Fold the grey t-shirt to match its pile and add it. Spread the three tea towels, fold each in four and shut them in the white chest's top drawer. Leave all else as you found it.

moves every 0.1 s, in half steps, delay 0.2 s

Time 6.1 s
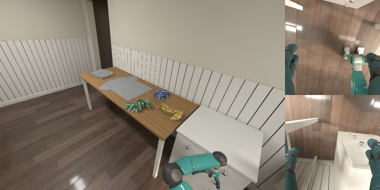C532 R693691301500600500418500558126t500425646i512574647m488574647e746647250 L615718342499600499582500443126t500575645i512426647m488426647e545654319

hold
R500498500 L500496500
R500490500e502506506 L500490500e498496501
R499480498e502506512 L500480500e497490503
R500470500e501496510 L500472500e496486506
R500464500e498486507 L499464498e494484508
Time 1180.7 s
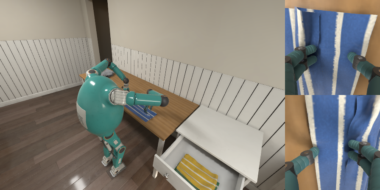C532 R527717513499600499431498428053t500466645i512537646m488537646e549636444 L457717574499600499569502572060t500538646i512461647m488462647e403610592

R497504494t500494500i500502501m500502501 L496504496t500499500i500497500m500497500
R497504494t500493500i500505501m500505501 L496504496i500497500
R494504494i500506501m500507501 L496504496i500499500m500499500
R494504494t500494501i500510501m500510501 L496506496t500502500m500499500
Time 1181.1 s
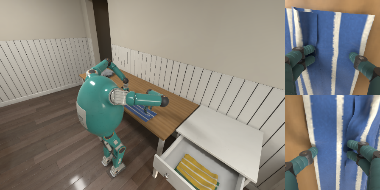C532 R526717512499600499430499428055t500463645i512535646m488535646e549636444 L456717574499600499570502572065t500540646i512458646m488458646e403610592

R496504493t500494500i500510500m500510500 L496504496t500503500i500500501m500500501
R497506494t500492500i500511500m500511500 L496504496t500505500i500497501m500497501
R497506494t500492500i500510500m500509500 L496504496t500505500
R496504496t500490500i500511500m500510500 L496506496t500506500i500493500m500493500
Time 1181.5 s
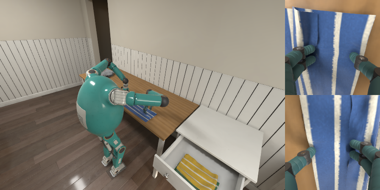C532 R526717511499600499430498428066t500458646i512541647m488542646e549636443 L456717573499600499569502572065t500542645i512460646m488460646e402610592

R496504496t500491500m500509500 L496506496t500506500i500493500m500492500
R494504494i500509500m500509500 L496504496t500507500i500490500m500490500
R496504493t500500499i500506499m500506500 L496504496t500507500i500491500m500491500
R497504494t500499500i500506499m500506500 L496504496t500508500i500490500m500490500
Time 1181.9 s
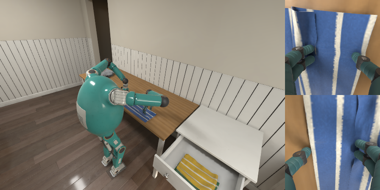C532 R525717510499600499430498428085t500449646i512551647m488551646e549636443 L455717572499600498569502572072t500546646i512457646m488457646e402610592

R497504494 Li500492500m500492500
R496504496t500497501i500504500m500505500 L497504497t500508499i500492499m500492499
R496504496t500498500i500502500 L496504499m500494499
R496504496t500496500i500503500m500505499 L496504499t500507499i500494500m500493500
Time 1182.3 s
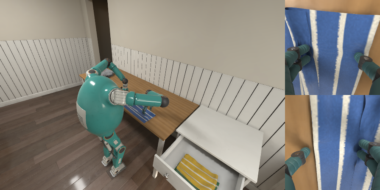C532 R524717509499600499430498428093t500447646i512558646m488557646e550637442 L454717572499600499570502572088t500552646i512447646m488447646e402610592

R497504494t500497500m500503500 L496504496i500496500m500495500
R496504493t500496500i500503500m500505500 L496504496t500504500i500496500m500495500
R496504493t500497500m500503500 L496504496t500500501i500498500m500497500
R497506494t500496500i500503501m500505500 L496504496i500497500m500496500
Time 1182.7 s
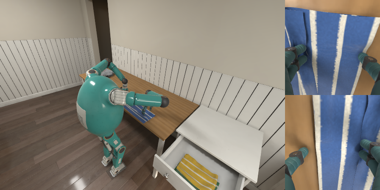C532 R523717509499600499430498428099t500444646i512560646m488560646e550637442 L454717571499600499570502572099t500559645i512442646m488442646e401610592

R497506494m500503500 L496504496t500498501m500498500
R497504494t500495500i500504501m500505500 L496506496t500501500i500497500m500497500
R497504494t500495500i500502500 L496506496t500501500
R497504494t500493500i500503500m500505500 L496504496t500503500i500496500m500496500
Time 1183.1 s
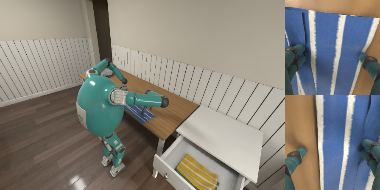C532 R522717508499600499430498428108t500439646i512564647m488564646e550637441 L453717570499600499570502572102t500559646i512440646m488440646e401610592

R496504493 L494504497
R494504494t500494499i500504500m500505500 L494504497t500504500i500495500m500495500
R496504496 L496504496t500504500
R497504494t500495499i500504500m500505499 L496504496t500505500i500496500m500496500
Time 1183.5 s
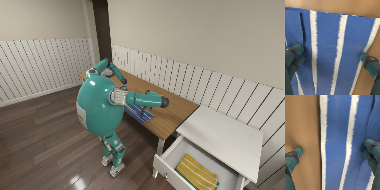C532 R522717507499600499430498428119t500432645i512568646m488568646e550637441 L452717570499600499570502572108t500562646i512437646m488437646e401609592

R497504494t500499500 L496504496i500497500
R497504494t500499501i500504500m500505500 L494506497t500506499i500496500m500496499
R496504496i500502500 L496504499
R496504496t500498501i500504500m500504500 L496504496t500506499i500496500m500495499
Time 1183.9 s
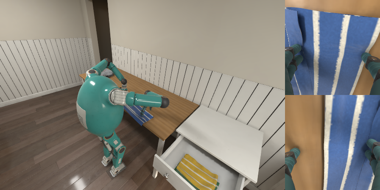C532 R521717506499600499430498428126t500428645i512573646m488573646e550637440 L452717569499600499570501572115t500566646i512433646m488434647e400609592

R496504493t500498500i500502500 L496504496
Rt500498500m500500501 Lt500502500
Ri500499500m500498500 Lt500499500m500499500
R499504499i500498501m500497501 L499504499t500496501m500501501
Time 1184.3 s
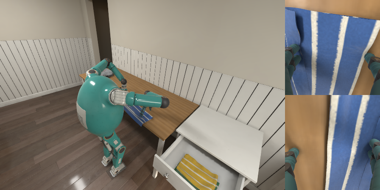C532 R520718506499600499430498428126t500425645i512577646m488578646e550637440 L451718569499600499569502572125t500572645i512429646m488430646e400610592

Rt500501501i500497501m500497501 Lt500492502i500504501m500506502
Rm500497501 Lt500489503i500508503m500510503
Rt500502501i500497501m500496501 Lt500485503i500512503m500513503
Ri500497501m500496501
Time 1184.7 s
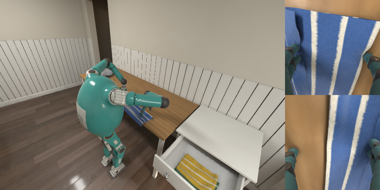C532 R520717505499600499430498428126t500424645i512576646m488576646e550637440 L451718568499600498569502572120t500567646i512430646m488431646e400610592

Rt500503500i500496501m500496500
Lt500495501i500505501m500505501
Rt500502501m500498501 Lt500499500i500502500m500503500
R501502501503500497500t500501501 L497504500504500499500t500501500i500501500m500501500
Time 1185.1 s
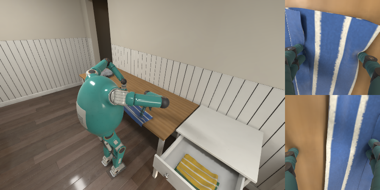C532 R520718505499600499430498428126t500425645i512575646m488573646e550637440 L451717568499600499569502572104t500558648i512437648m488438648e400609592

R501498501506500494500i500497502 L497500500509500494500t500506499i500498500m500497500
R501498501507500493500 L497498500509500492500t500511498i500494499m500493499
R500500500509500492500i500495502 L497498500510502490500t500511498i500494499m500493499
R501500499509500492500 L499500499510502490500i500495499m500494499
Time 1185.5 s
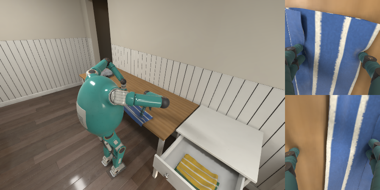C532 R520717505501600501431502428126t500426646i512575646m488574646e550637439 L451716568502600502569497572111t500564647i512435648m488436648e399609592

R503500500510500490500m500496502 L499498499509500492500i500496499m500495499
R504502501510502490500t500502501i500496502 L497498500509500492500i500497499m500496499
R503502500510502490500t500506502i500493503m500493503 L497498500510500490500t500499500
R504502501509500492500t500500499i500497501m500497501 L499500499507500493500t500495501i500502501m500501501
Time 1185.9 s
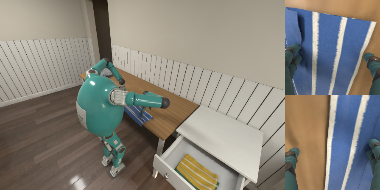C532 R520716506506600506431508428126t500426646i512576646m488575646e550636438 L451715568507599507569490571123t500571646i512430647m488431647e398608592

Rt500503501i500493503m500493503 Lt500491502i500506502m500505502
R506506503506500494500t500500499i500494501m500494501 L499504499t500499500i500501500m500501500
R507506504t500502499i500493501m500493501 L497506500504500499500t500498501i500504501m500504501
R507506504 L497506500t500501499i500503500m500502500
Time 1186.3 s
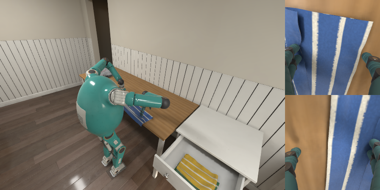C532 R520715506508599509431512429126t500429647i512576646m488576646e550636437 L451714568510599510569485571117t500565647i512430647m488431647e396608592

R507504504t500502499i500492501m500492501 L499506499503500497500t500499499i500505500m500504500
R506502503t500503499i500492501m500492501 Lt500499499
R506502503503500494500i500492501m500492501 L499506501t500498499i500505500m500504500
R506504503t500502500i500492501m500492501 L497506500t500498499i500506500m500505500
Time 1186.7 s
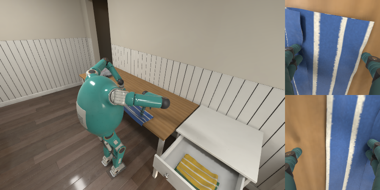C532 R521715506509599510431513429123t500432646i512572645m488572645e550636437 L450714567511599511569485571115t500565646i512433646m488433647e396608593

R506504503504500496500t500502500i500492501m500492501 Lt500498499i500506500m500506500
R507504504i500492501m500492501 L500506500t500498500i500507500m500506500
R507504504t500503500i500493501m500492501 L500506500504500496500t500498501i500507501m500507501
R507504504503502497500i500493501m500492501 Lt500498501i500507501m500507501
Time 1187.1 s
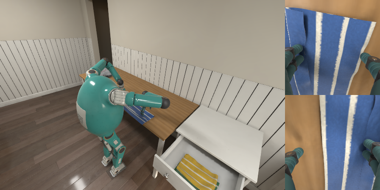C532 R521714507510599511432515429113t500435645i512565646m488565646e550636437 L450715567511599511569484571109t500562645i512437646m488436646e396609593

Rt500503500i500493501m500492501 L499506501t500498500i500507501m500508501
R506504503503500497500t500508500i500493501m500493501 Lt500498500i500507501
R506504503504500496500t500503500i500494501m500493501 Lt500497500i500507501m500507501
R506504503t500507500i500494501m500493501 L499506501504500499500i500507501m500507501
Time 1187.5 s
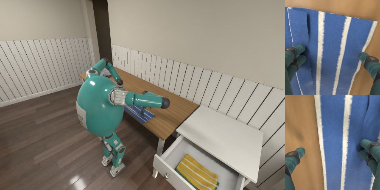C532 R522714507511599512431516429102t500440646i512559646m488559646e550636437 L449715566512599512569483570101t500560646i512442646m488442646e395609593

R506504503t500502500i500494500 Lt500496500i500507501m500507501
R507504504501500496500t500504500m500494500 L500508500504500496500t500495500i500506501m500506501
R507504504i500495500m500494500 Li500506500m500506500
R506504503503500497500i500494500m500494500 L499508501m500506501
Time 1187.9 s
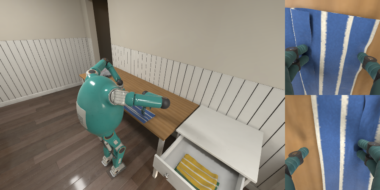C532 R523714508512598513431518429093t500445646i512555646m488555646e550636436 L449715566512598513569483570093t500557646i512446646m488446646e395609593

R506502503t500503500i500494501m500494501 Lt500497500i500506501m500506501
R506502503503500497500i500494501m500494501 L500508503t500501500i500502501m500502501
R506502503504502496500t500504500i500494500m500494500 L500508503504500496500t500497500i500506500m500505500
R506504503i500495500m500495500 L499508501i500505500
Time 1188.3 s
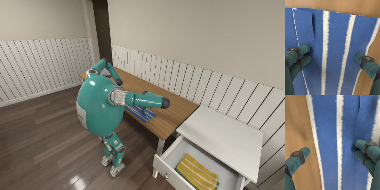C532 R523714508513598514432519429085t500447646i512549647m488549646e550636436 L449715566513598513569482570086t500553646i512450646m488450646e395610593

R506504503503500497500t500504500i500495500m500495500 Lt500494499i500506500m500506500
Rt500508500i500495500m500495500 L500508503t500491500i500506501m500506501
Rt500503500i500497500 L499508501t500496500i500506501m500506501
R503504500499500499500t500501500i500496500m500496500 L499508501t500492500i500506501m500506501
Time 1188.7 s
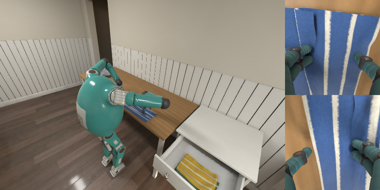C532 R524714509515598516432522430073t500453646i512543646m488544646e550636436 L448715565513598513569481570076t500547645i512454646m488455646e394610593

R503504500497500500500t500504500i500495500m500495500 L499508501t500499500i500506501m500505501
Ri500495500m500495500 L499510501503500500500t500496500i500505500m500505500
R503504500499500501500t500505500i500495500m500495500 Lt500495500i500505500m500505500
R501504501t500505500i500495500m500495500 L500510503501500499500t500495500i500505500m500505500
